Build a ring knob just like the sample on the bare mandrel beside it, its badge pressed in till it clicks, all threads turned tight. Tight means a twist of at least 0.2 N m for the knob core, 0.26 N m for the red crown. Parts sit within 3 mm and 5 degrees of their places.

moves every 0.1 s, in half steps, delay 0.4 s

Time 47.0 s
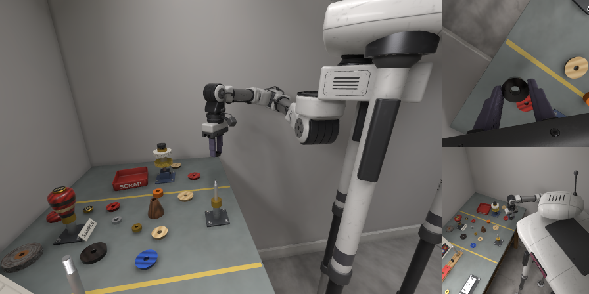C520 R495576429499600501449501414035e561529490

R501492389498484500500e400478442
R502494395500484500500e406478437
R502496405500486500500
R502504432498490500500
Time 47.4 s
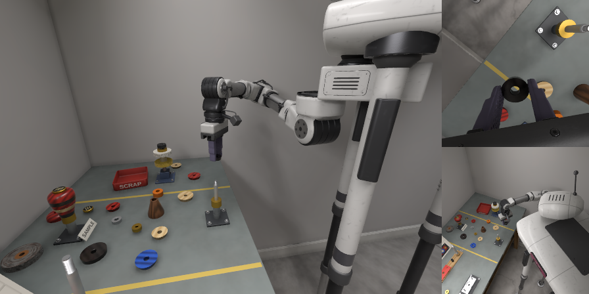C520 R495572406500600501459501409035e542522483

R502512460498494500500
R500510484
hold
hold
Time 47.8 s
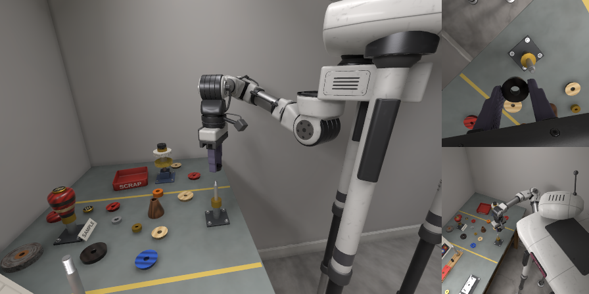C520 R495570383500600501470501405035e522517470

hold
R498514502500500502500
R496528501
R496532501
R498532500
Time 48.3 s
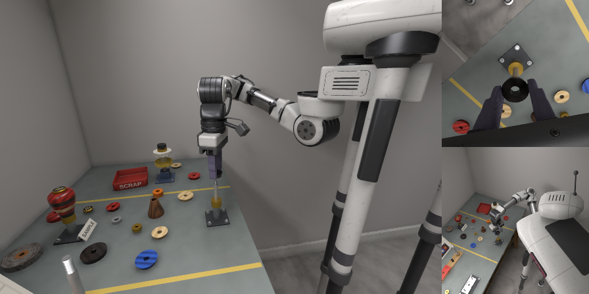C520 R496572378500600500472500404035e517516466

R500538500
R498546500
R498552500
R500554500
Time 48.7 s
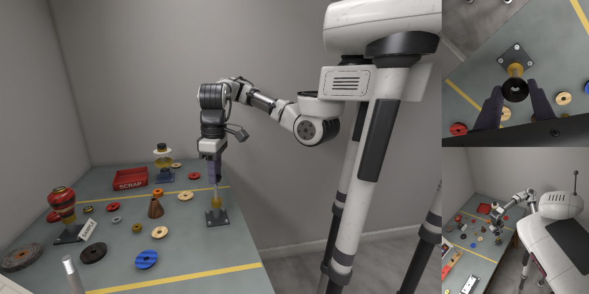C520 R495577378499600500472500404035e517518466

R500540500
R500524500500500500512e494516499
R500510500e496512499
R500504500
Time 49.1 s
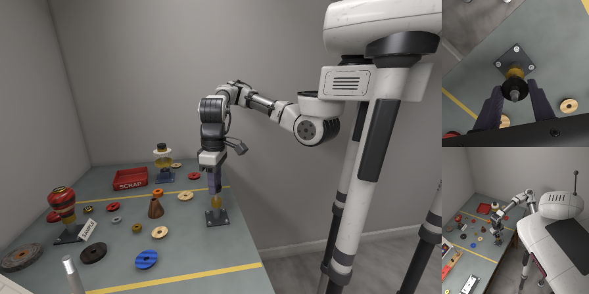C520 R495588378499600500472500404035e515523466

hold
hold
hold
R500480500
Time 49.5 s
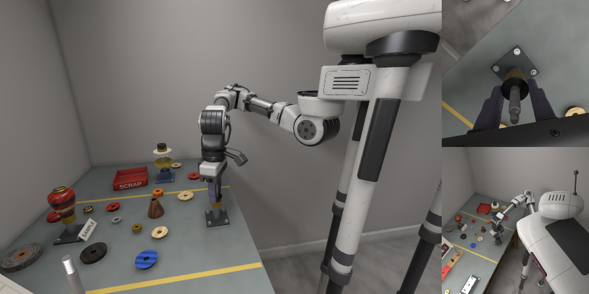C520 R495592378499600500473500404047e514525466

R500458500
R498432502
R494418501500498500511
R471430504500490500500
R442456509500482500500
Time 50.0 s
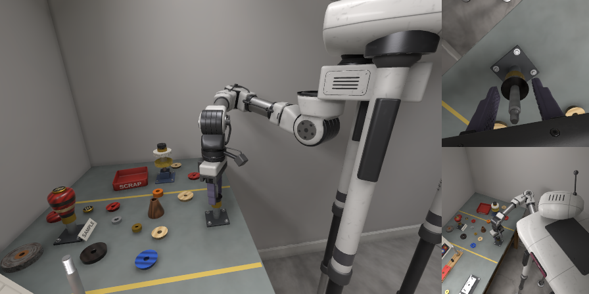C520 R495591378499600500473500404047e515525467

R415484513500474500500
R401500515500470500500
R394508516500468500500e470530481
R394510516500466500500e467532477
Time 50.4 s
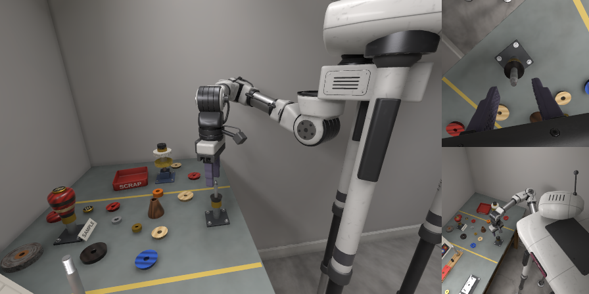C520 R492576378499600500475500403047e517518466

R394512516500466500500
R392512516502468500500
R392510516500468502500
R392510516500468502500
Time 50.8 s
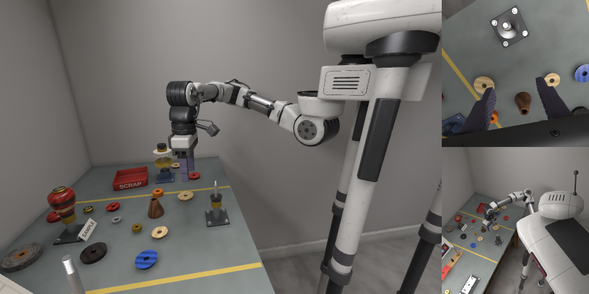C520 R469574382499600500499500400058e510524462

R392512518500468502500
R392512516500468500500
R392510516500466502500
R395514514500466502500
